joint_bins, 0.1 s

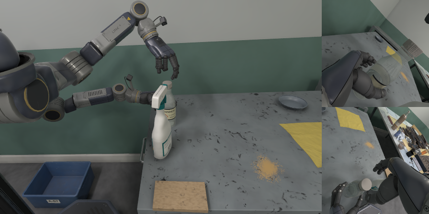R joints -46 80 53 60 -99 -106 69, 562 -137 260, 0 0 -100, 4 -100 0, 65, tips 15 7 125, 24 88 126, 6 88 125, -10 40 66, -21 39 59. L joints -3 24 -25 68 77 -30 11, 564 -128 94, -4 -97 -25, -100 4 0, 77, tips 15 -3 124, 21 -93 125, 4 -96 125, -13 -98 122, -27 -90 109. Torso joints 575. Camera 90 -635 560, 54 63 -56, 73 -68 -5

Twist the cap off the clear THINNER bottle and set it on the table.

128 128 128 128 128 128 128 141 128 135 127 128 124 128 128 124 128 128 129 127 128 128 128 123 130 127 125 128 133 130 177 128 127 128 128 128 128 128 129 128 128 129 128 128 130 128 128
